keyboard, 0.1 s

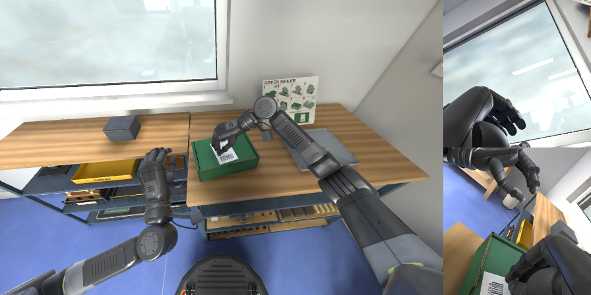R -3 420 366, -20 98 -2, -97 -20 -11, 0, tips 15 46 122, 22 52 126, 4 49 125, -13 51 122, -27 53 110. L -161 356 292, 3 28 96, 32 91 -27, 16, tips 15 -32 125, 22 -63 125, 4 -63 125, -12 -63 121, -27 -65 109. Base. Head 0 42. Camera 519, 0 73 68, 100 0 0

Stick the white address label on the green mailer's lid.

R> d1 f4 s2 L> x1
